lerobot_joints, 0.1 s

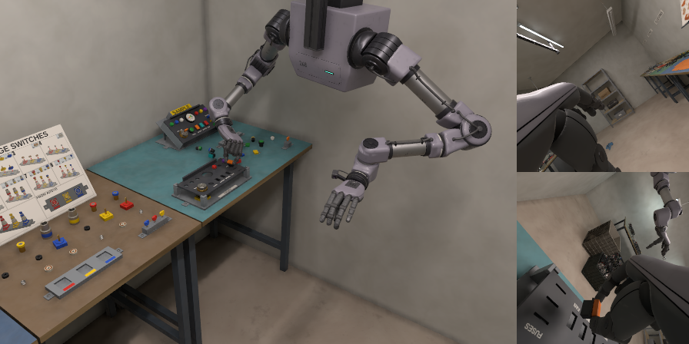R joints -36 46 101 -80 55 45, 248 -277 107, 41 19 -89, -23 97 11, 9, tips 15 30 124, 22 62 125, 5 45 63, -12 43 55, -28 40 51. L joints -38 49 137 141 54 -96, 379 374 228, 60 22 -77, -72 -26 -64, 96, tips 15 12 123, 26 -105 124, 5 -106 125, -16 -106 122, -40 -102 103. Torso joints 604. Base. Camera 1211 1053 981, -56 -67 -49, -77 64 1
{"right_j1.pos": -36.1, "right_j2.pos": 45.9, "right_j3.pos": 100.9, "right_j4.pos": -80.2, "right_j5.pos": 55.0, "right_j6.pos": 45.2, "right_grip.pos": 9, "right_thumb_x.pos": 14.7, "right_thumb_y.pos": 29.5, "right_thumb_z.pos": 124.3, "right_index_x.pos": 21.8, "right_index_y.pos": 62.3, "right_index_z.pos": 125.1, "right_middle_x.pos": 5.0, "right_middle_y.pos": 44.9, "right_middle_z.pos": 62.5, "right_ring_x.pos": -11.8, "right_ring_y.pos": 43.0, "right_ring_z.pos": 55.5, "right_little_x.pos": -27.8, "right_little_y.pos": 40.2, "right_little_z.pos": 50.5, "left_j1.pos": -38.1, "left_j2.pos": 49.2, "left_j3.pos": 136.6, "left_j4.pos": 140.7, "left_j5.pos": 53.6, "left_j6.pos": -96.1, "left_grip.pos": 100, "left_thumb_x.pos": 15.0, "left_thumb_y.pos": 12.0, "left_thumb_z.pos": 123.1, "left_index_x.pos": 25.9, "left_index_y.pos": -105.5, "left_index_z.pos": 124.4, "left_middle_x.pos": 5.0, "left_middle_y.pos": -106.2, "left_middle_z.pos": 125.3, "left_ring_x.pos": -16.1, "left_ring_y.pos": -106.3, "left_ring_z.pos": 121.7, "left_little_x.pos": -39.7, "left_little_y.pos": -102.0, "left_little_z.pos": 103.2, "t1.pos": 603.8, "forward.pos": 0.0, "left.pos": 0.0, "turn_left.pos": 0.0}

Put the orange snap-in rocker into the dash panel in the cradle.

{"right_j1.pos": -32.5, "right_j2.pos": 39.8, "right_j3.pos": 96.5, "right_j4.pos": -76.9, "right_j5.pos": 53.0, "right_j6.pos": 35.4, "right_grip.pos": 0, "right_thumb_x.pos": 19.5, "right_thumb_y.pos": 46.5, "right_thumb_z.pos": 119.2, "right_index_x.pos": 20.8, "right_index_y.pos": 46.5, "right_index_z.pos": 119.1, "right_middle_x.pos": 5.0, "right_middle_y.pos": 44.9, "right_middle_z.pos": 63.0, "right_ring_x.pos": -11.8, "right_ring_y.pos": 43.1, "right_ring_z.pos": 55.4, "right_little_x.pos": -27.7, "right_little_y.pos": 40.2, "right_little_z.pos": 50.5, "left_j1.pos": -38.2, "left_j2.pos": 49.3, "left_j3.pos": 136.6, "left_j4.pos": 140.7, "left_j5.pos": 53.5, "left_j6.pos": -96.0, "left_grip.pos": 100, "left_thumb_x.pos": 15.0, "left_thumb_y.pos": 12.0, "left_thumb_z.pos": 123.1, "left_index_x.pos": 25.9, "left_index_y.pos": -105.4, "left_index_z.pos": 124.4, "left_middle_x.pos": 5.0, "left_middle_y.pos": -106.2, "left_middle_z.pos": 125.3, "left_ring_x.pos": -16.1, "left_ring_y.pos": -106.3, "left_ring_z.pos": 121.7, "left_little_x.pos": -39.7, "left_little_y.pos": -102.0, "left_little_z.pos": 103.2, "t1.pos": 603.8, "forward.pos": 0.1, "left.pos": -0.2, "turn_left.pos": 0.0}
